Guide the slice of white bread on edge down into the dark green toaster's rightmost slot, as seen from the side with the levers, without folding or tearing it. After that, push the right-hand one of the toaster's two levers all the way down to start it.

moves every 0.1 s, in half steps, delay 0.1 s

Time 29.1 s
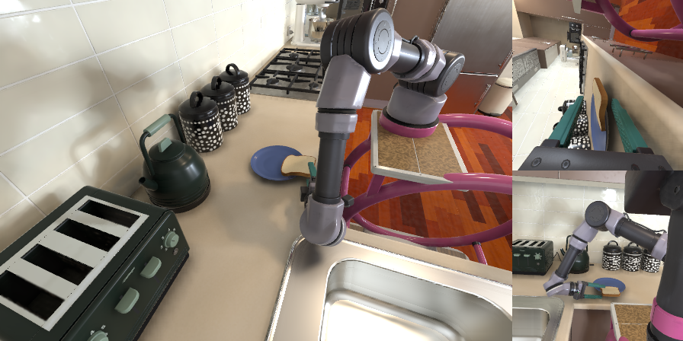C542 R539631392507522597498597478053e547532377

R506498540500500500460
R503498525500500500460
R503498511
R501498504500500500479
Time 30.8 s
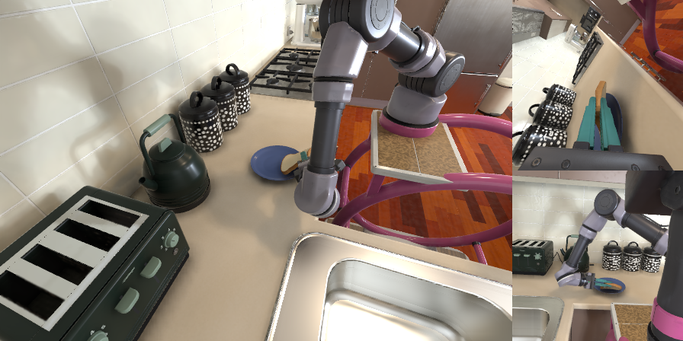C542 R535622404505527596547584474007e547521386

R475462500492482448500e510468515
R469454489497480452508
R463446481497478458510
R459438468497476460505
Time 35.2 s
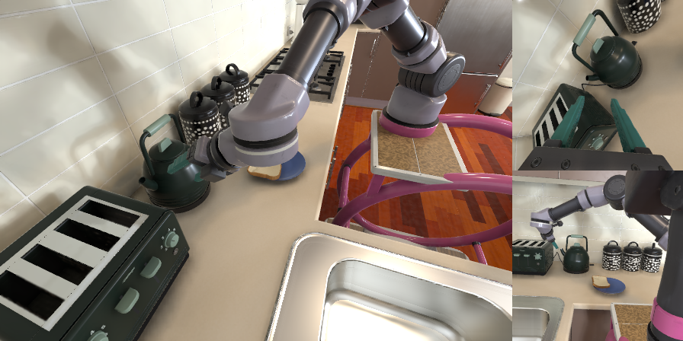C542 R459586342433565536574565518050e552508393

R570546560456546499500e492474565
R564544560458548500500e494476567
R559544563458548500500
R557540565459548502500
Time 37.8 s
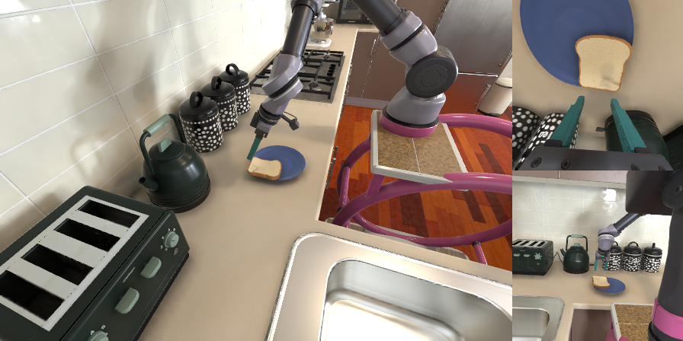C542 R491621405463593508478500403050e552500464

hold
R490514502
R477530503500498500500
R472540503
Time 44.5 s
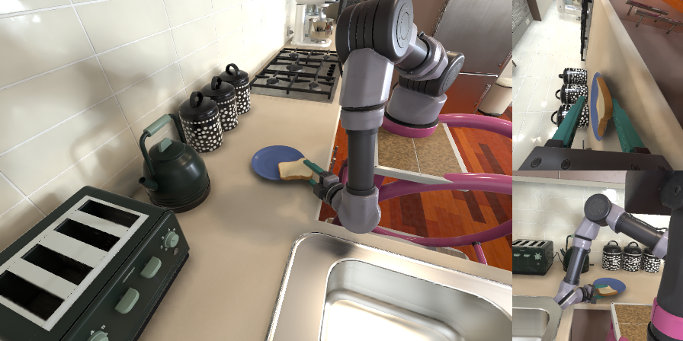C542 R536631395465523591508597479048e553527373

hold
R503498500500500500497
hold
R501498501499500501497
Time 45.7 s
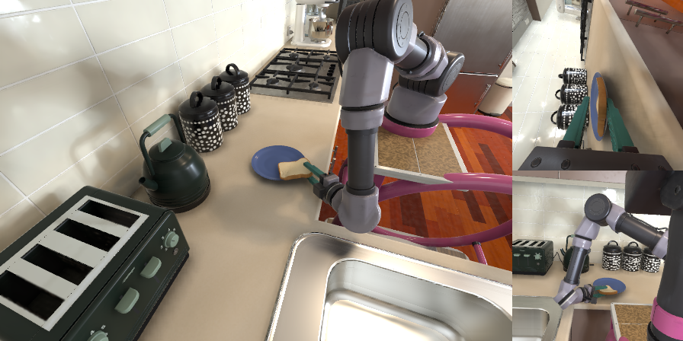C542 R536631395465523591508597479030e553526373

hold
R503498500501500501497
hold
R503498500500500500497
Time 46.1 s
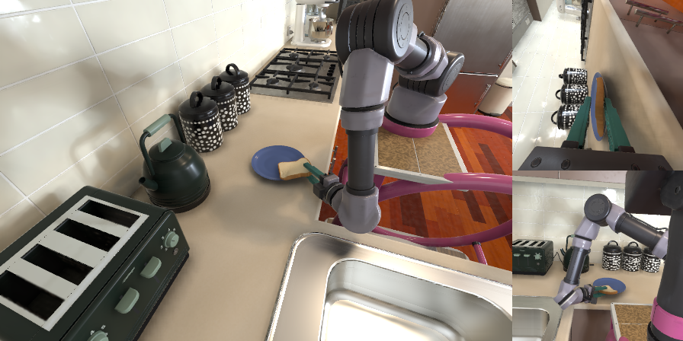C542 R536631395465522591508598479024e553527373

hold
R501496501500500500497
hold
R501498501500500500497
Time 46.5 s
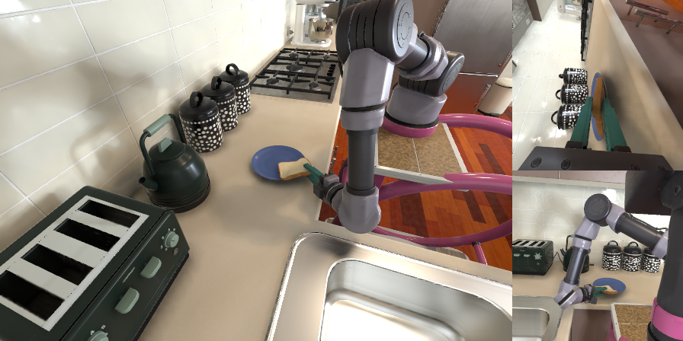C542 R536631395465522591508597479018e553526373

hold
R503498500500500500497
hold
R500498500499500501497
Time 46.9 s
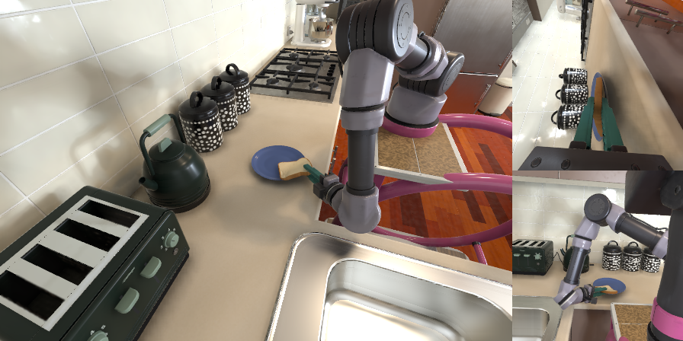C542 R536631395465522591508597479012e553526373

hold
R501498501500500500497
hold
hold
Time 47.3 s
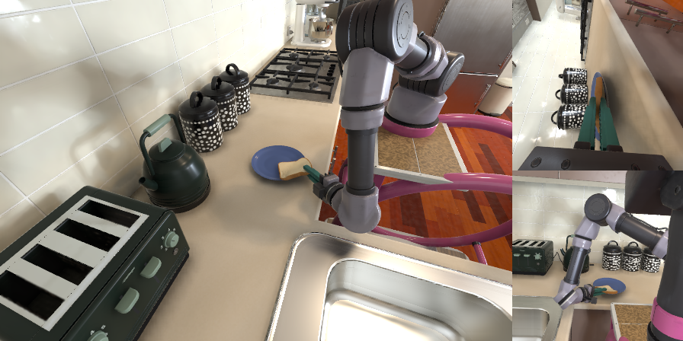C542 R536631395465523591508597479005e553526373

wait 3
R503498500
R501498499
hold
R503498500
hold
hold
R494484500507494479500
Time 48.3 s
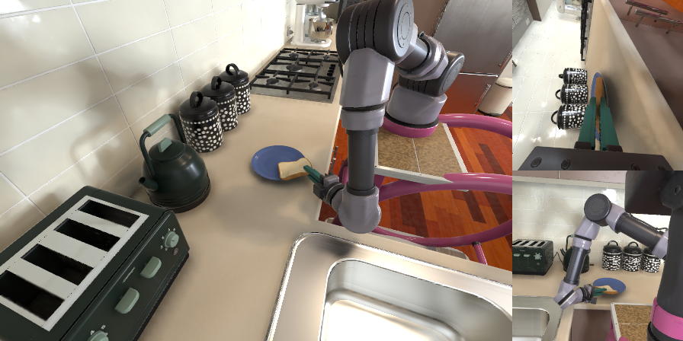C542 R536631395465523591508597479005e553526373

R487470502512488459500
R483464503515484450500e510460518
R482466502515484448500
R479466502515484448500
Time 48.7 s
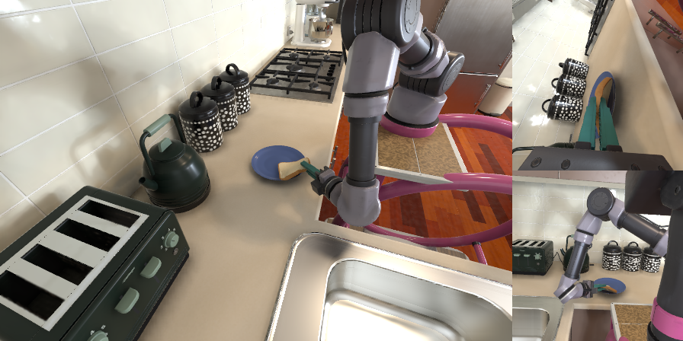C542 R533626395463525590537592489005e555521375

R477466500516484449500
R475464497516484449500
R473462490516484449500
R467452482515482453500
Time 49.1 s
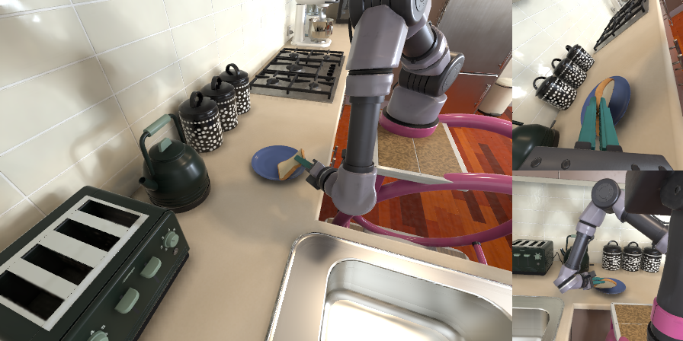C542 R528619395463529589570572505004e558513378

R462442473515478459500
R459434465515478462500e528460508
R461434462515480464500
R474456475510486479500
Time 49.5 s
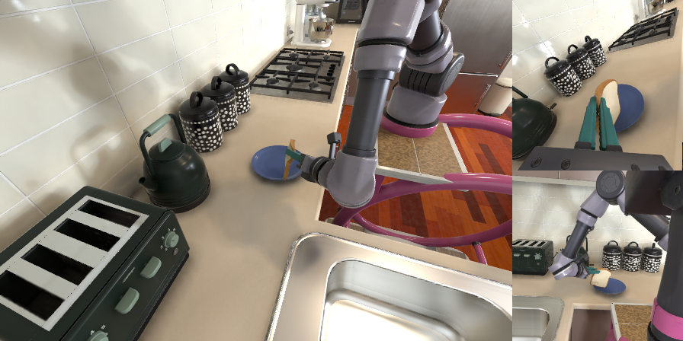C542 R519607388460531586586546523004e563505380

hold
R500498500501498499500
hold
hold
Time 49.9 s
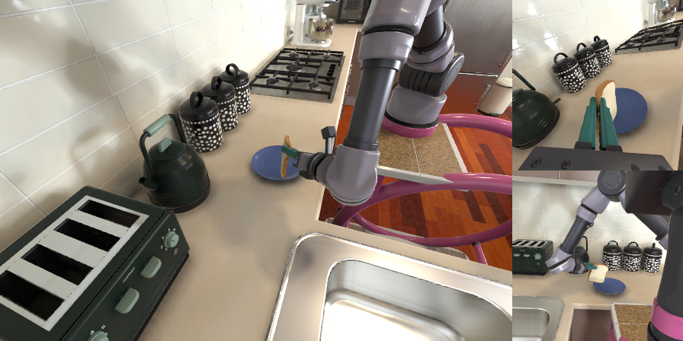C542 R517603386458531585587539529004e566502380

hold
hold
hold
hold
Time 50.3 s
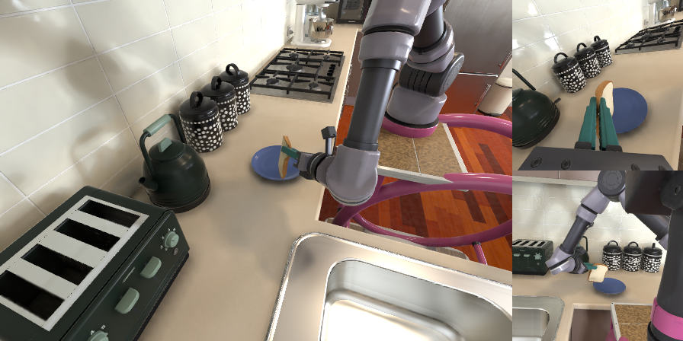C542 R517603386458531585587539529004e566502380

hold
hold
hold
hold
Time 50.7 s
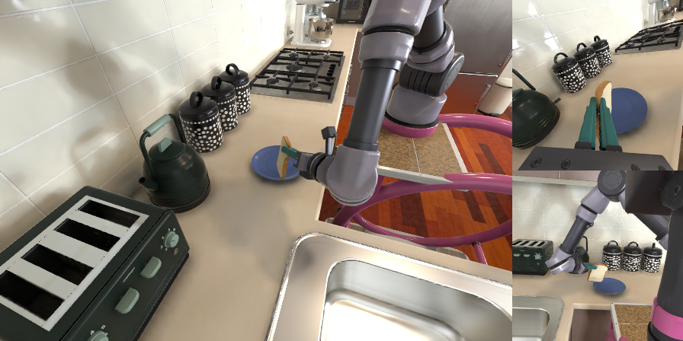C542 R517603386458531585587539529004e566502380

hold
hold
hold
hold
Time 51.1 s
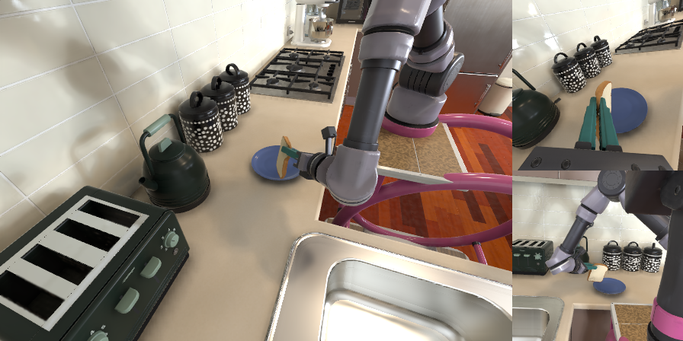C542 R517603386458531585587539529004e566502380

hold
hold
hold
hold
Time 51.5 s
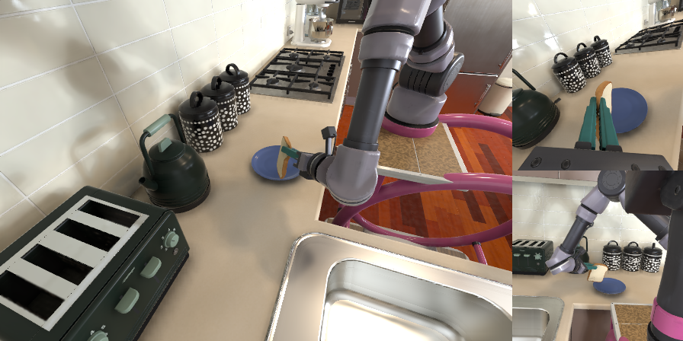C542 R517603386458531585587539529004e566502380

hold
hold
R483474486503492497500
R463450469506484494500
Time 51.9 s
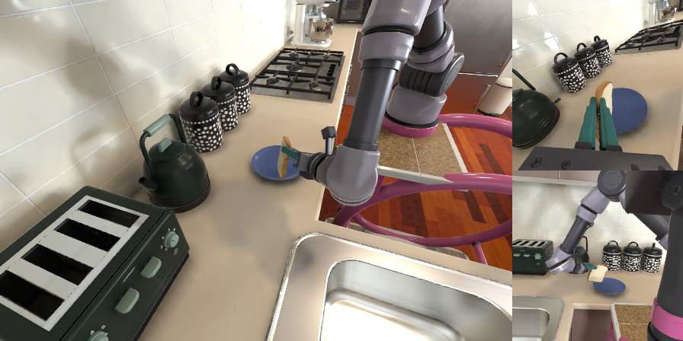C542 R516603386458531585587539529004e566502380

R447436454507478496500
R436432445508474494500
R429430438510472493500
R424428437510472493500
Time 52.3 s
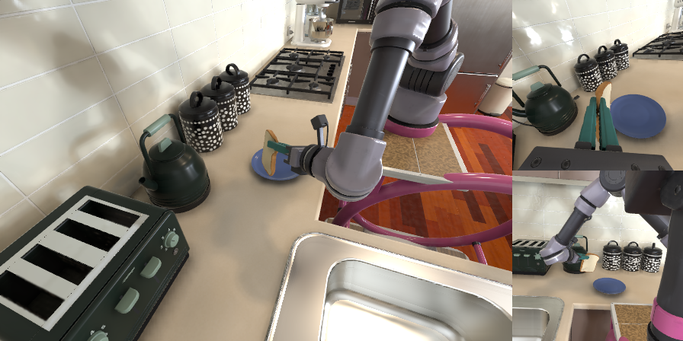C542 R504590376445529579583533545004e571498379

R424430437510472493500e509492503
R424430434510472493500e503494506
R422434434510470493500
R419440434510470493500
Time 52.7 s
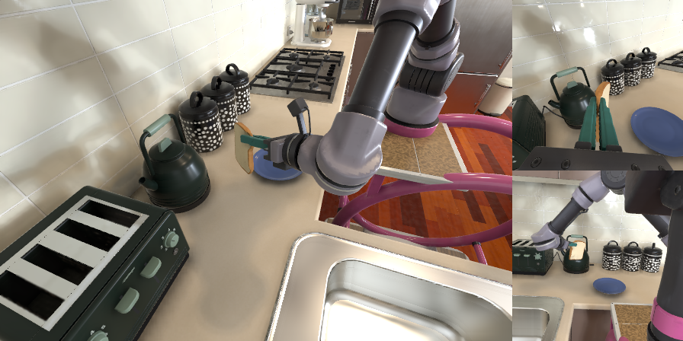C542 R487575362433527569574524563004e573496379

R416448434510470493500
R413456434510472493500
R410466434508474494500
R407476434508474494500
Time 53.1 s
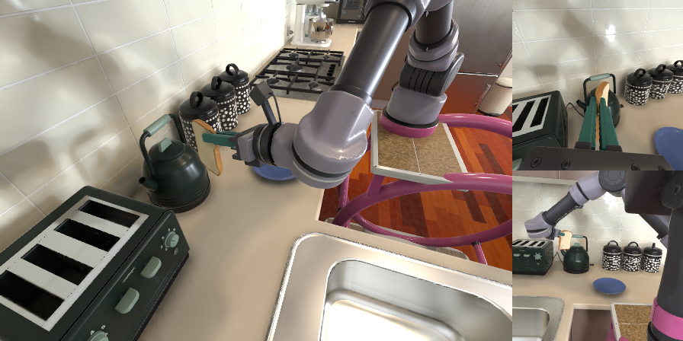C542 R469565348422527556561515578004e571498379

R402482434508474494500e456548493
R400488436508474494500
R400494436508474494500
R405494437507474496500
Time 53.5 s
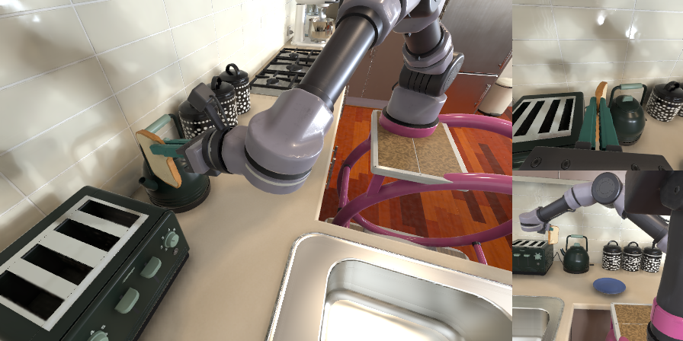C542 R448562334414528543547507588004e563508376

R416494446504480496500
R430494454503486497500
R443496464
R457498472
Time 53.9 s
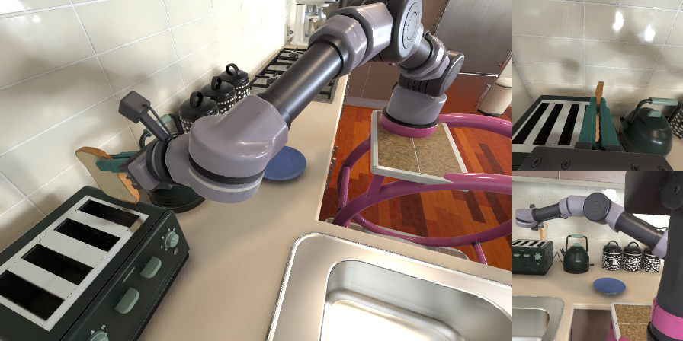C542 R431561323411530534536502593004e555525372

R477498483
hold
hold
hold
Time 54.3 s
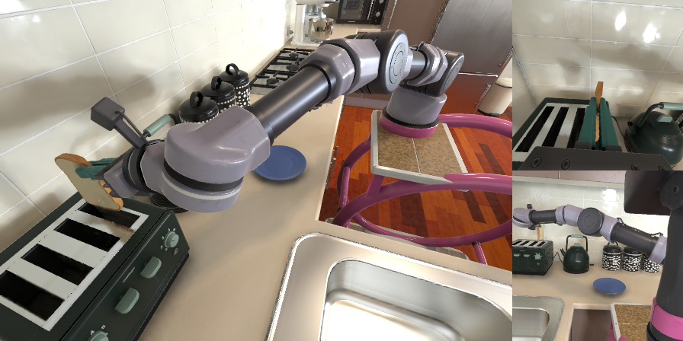C542 R426561320411530534536503593004e553539367

hold
R501496501
hold
hold
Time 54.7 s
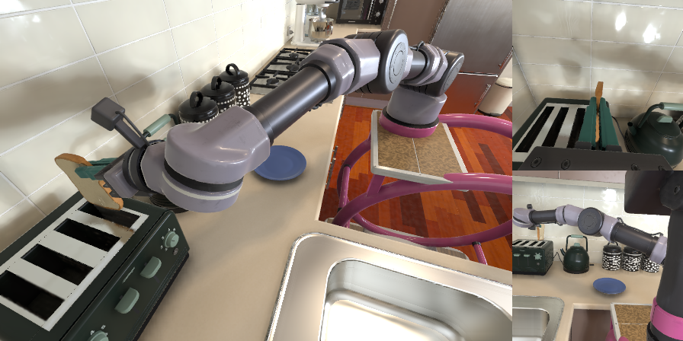C542 R426561320410529533536503593004e552539367

hold
hold
hold
hold
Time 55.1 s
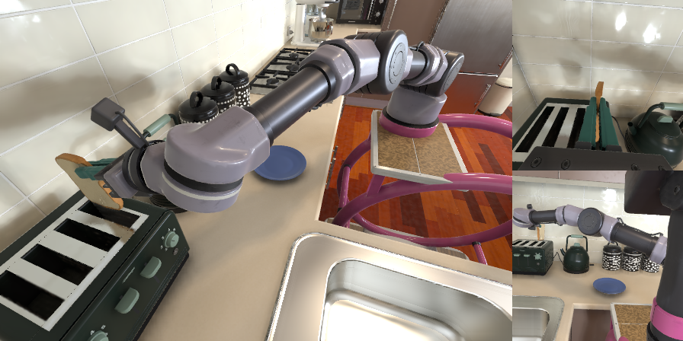C542 R426561320410529533536503593004e552539367

hold
R497508500
R492518500
R493526499
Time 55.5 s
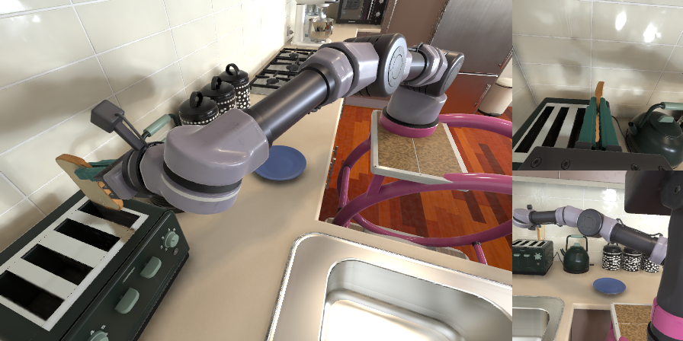C542 R425563320411530533536503593004e552540367

R499524501
R501532501
R501536501
R503540500
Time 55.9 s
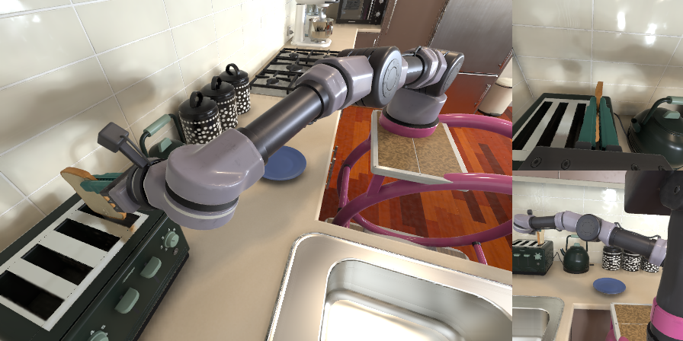C542 R424570320411529534536503593004e551545366

R504542501
R503544503
R503544503
R503544500
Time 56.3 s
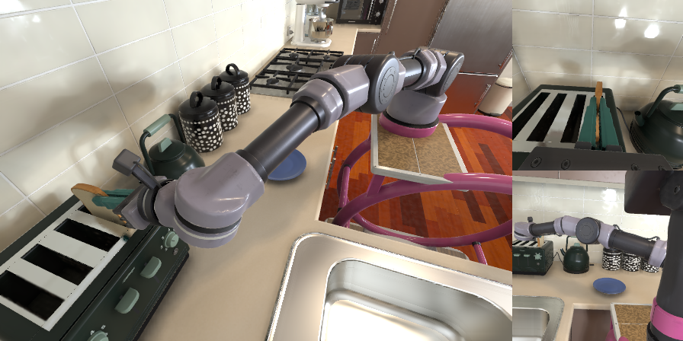C542 R424580320410529533536503593004e551548366

R503540500500498500530
R501532501
R503518503
R504510501
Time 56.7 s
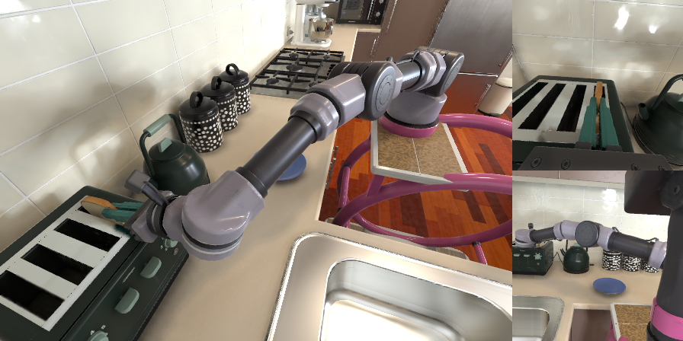C542 R424588320410529533535503594004e550551366

hold
hold
hold
hold
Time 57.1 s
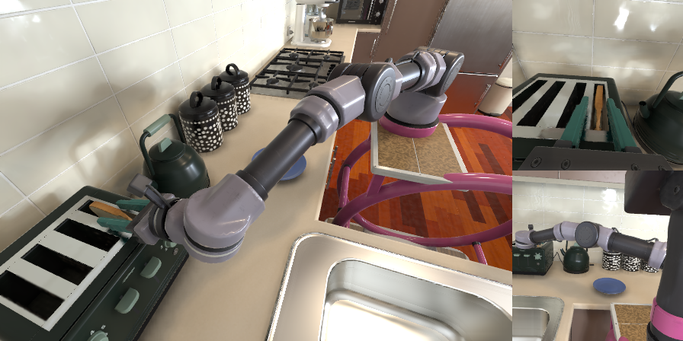C542 R425589320410529533535503594034e550552365

hold
hold
hold
R503494503e496504504
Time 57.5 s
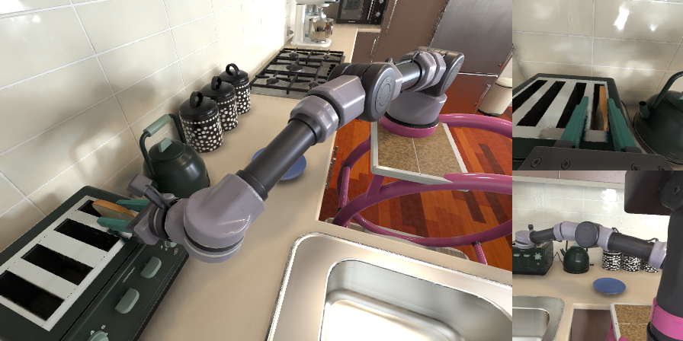C542 R425589320410529533535503594034e550552365

hold
hold
hold
hold
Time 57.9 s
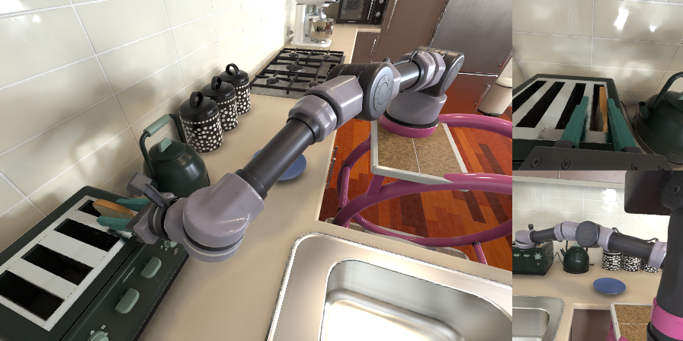C542 R424589320410529533535502594034e550552366

R531498488498492490500
R561498475497486480466
R575490467496482476500
R566498461496480473500
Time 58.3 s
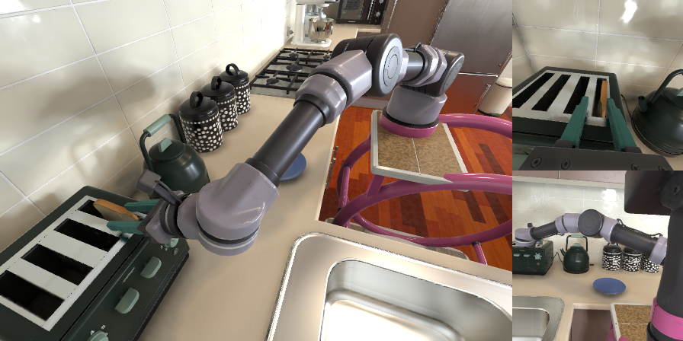C542 R432589316411537527529501596034e551540368

R556496454495480470500e500450528
R548500449495480470500
R540502444495478470500
R536504443495478470500
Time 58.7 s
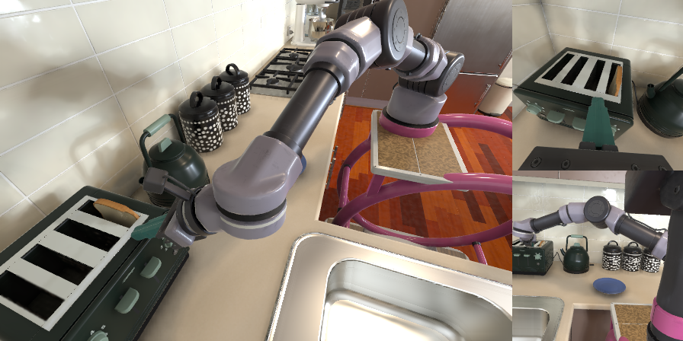C542 R443589306418556512514499599000e552529373

R525516457497484477500
R514530474498490487500
R504544490
R500550500499498499500
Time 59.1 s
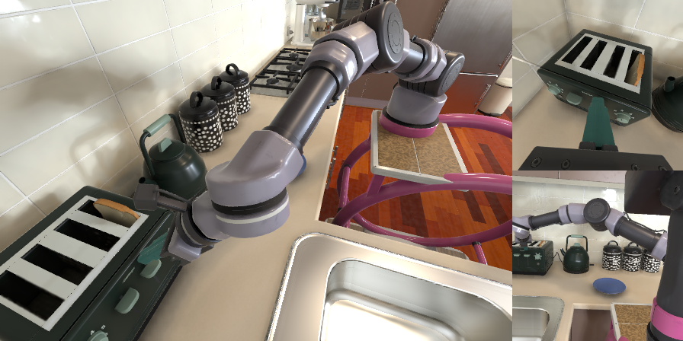C542 R447594298425566503504499600000e551531373

R500554503
R501550501
R503554500
R501552501
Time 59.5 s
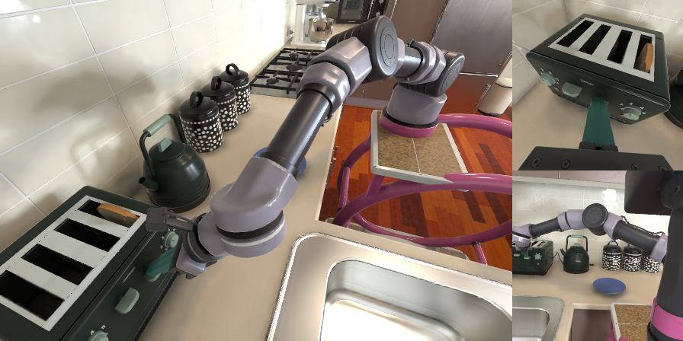C542 R447606298426567503504500600000e549536372

R503540503
R504526501
R503510500
hold
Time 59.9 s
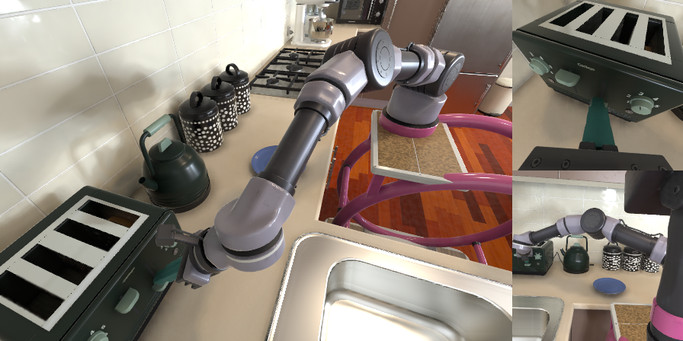C542 R447614298426567503504500600000e549540371

hold
hold
R520474503e500474511
R540450502500500500540
R555434504500500500540
